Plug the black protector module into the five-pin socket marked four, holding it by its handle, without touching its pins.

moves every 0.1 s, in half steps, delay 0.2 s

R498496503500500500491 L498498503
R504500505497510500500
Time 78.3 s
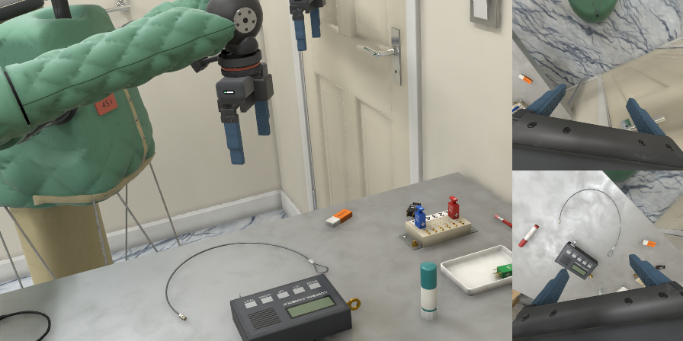C525 R485604494500600500536500593110e369567449 L521598633500600500536500593110e512561757

R513504512496526502482
R530512524496534502500 L500498503
R549522535494538501491
R565530544492538501500e590476523
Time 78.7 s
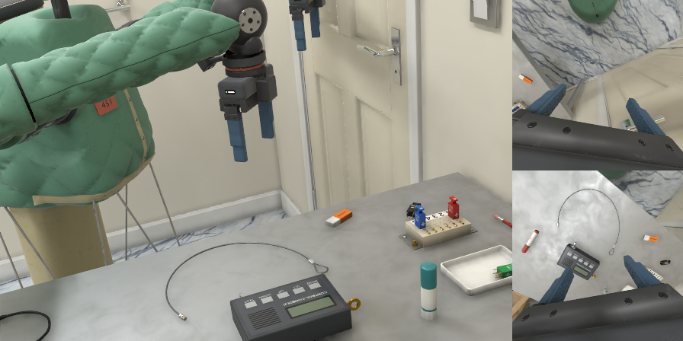C525 R489606496499600498550502586092e373566450 L521597633500600500536500593110e512561757

R575534554492536501491e604474530
R578534556493536500500e608480535
R580538557493536500491e610486539
R580536557494536498500e610492542
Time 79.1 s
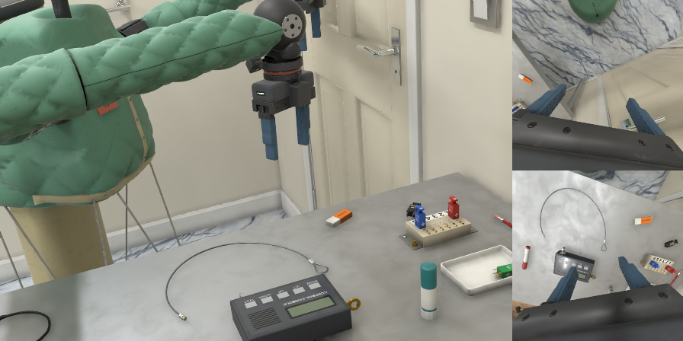C525 R505614507496600493572508568074e393560456 L521598633500600500536500593110e512561757

R580538557494538498491e611496548
R578538553494536498500e604498550
R578538553492536497491
R576540555492536497500
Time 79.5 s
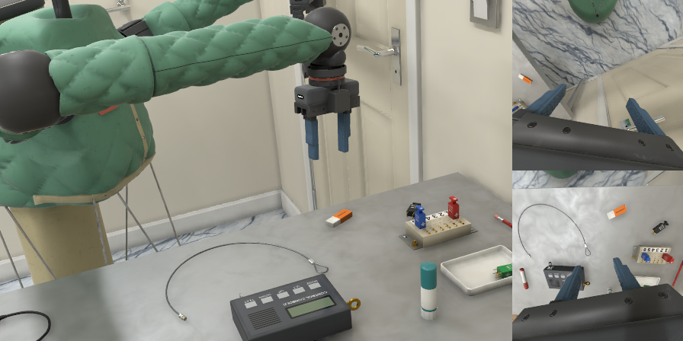C525 R523623519493599490589511545056e414558465 L521598633500600500536500593110e512561757

R575542554492536497493
R576546552491536496500
R577548550491536496500e599518571
R573552550491536496500e595524573
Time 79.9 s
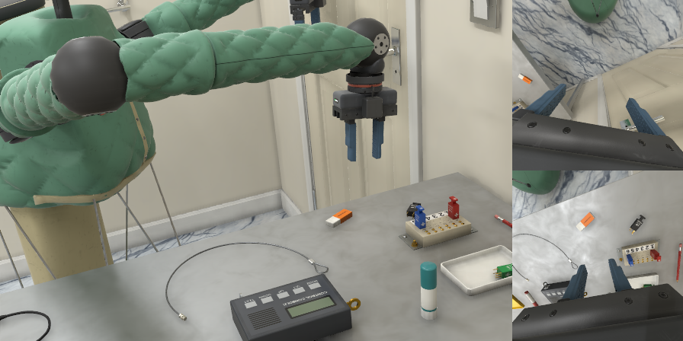C525 R540633531491599485598511518040e435559478 L521598633500600500536500593110e511561758

R569554547491536496500e590530574
R560554540492536494500
R552552535492536494500
R540550526490536493500
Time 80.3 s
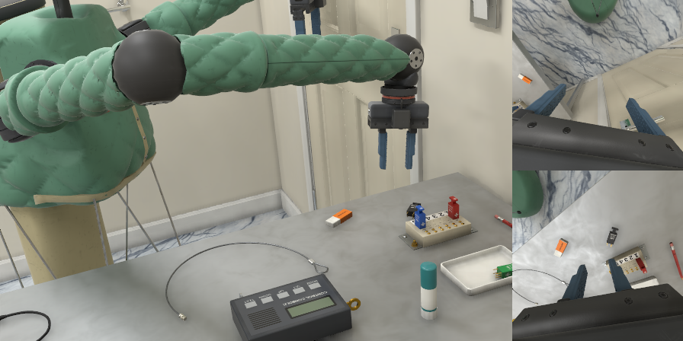C525 R556645541489598481599509489040e452563492 L521598634500600500536500593110e512561758

R530548519490536493500
R519540511490534493500
R510536507490534493500
R503524502492526494500
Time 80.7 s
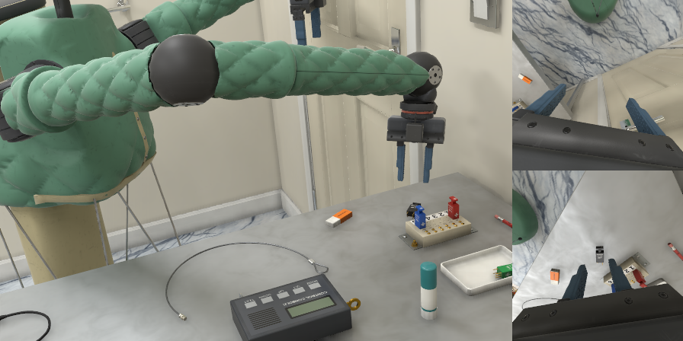C525 R564656546487597478593504463040e461569501 L521598633500600500536500593110e512561757

R498514499497512498500
R497506500
hold
R497498500
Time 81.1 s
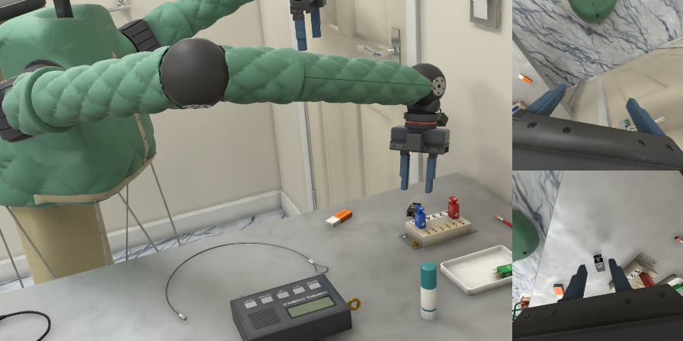C525 R564660546486596476587500451040e463570503 L521598633500600500536500593110e512561757

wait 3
R497496498
R495494497
hold
hold
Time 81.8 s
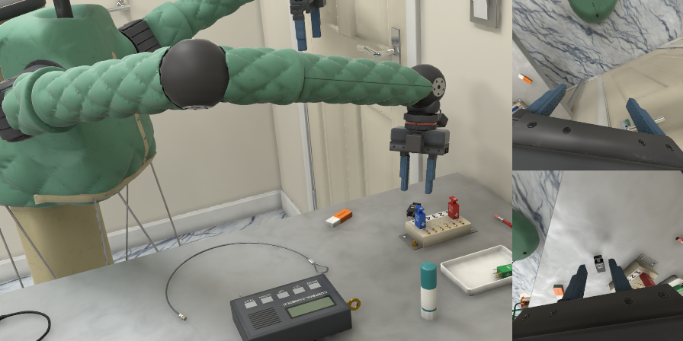C525 R564660546486596476587500451040e463570503 L521598633500600500536500593110e512561757

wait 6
R499504502
R500512503
R502522501
R500526500
